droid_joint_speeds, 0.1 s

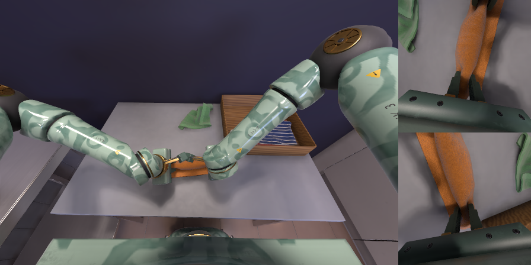R joints 111 3 -136 123 -149 68 23, 385 -48 837, 39 3 -92, 92 8 39, 19. L joints 96 33 -127 134 53 -77 55, 373 106 837, 40 -17 -90, -92 -8 -39, 20. Torso joints 309. Base. Head 0 52. Camera 152 0 1338, 62 0 -79, 0 -100 0

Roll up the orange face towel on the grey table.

[-0.03, -0.06, -0.02, 0.04, -0.17, 0.13, 0.12, 0.83, -0.06, -0.05, -0.01, 0.02, -0.06, -0.17, 0.13, 0.82, 0.000, 0.000, 0.000, 0.00, 0.00, 0.00]
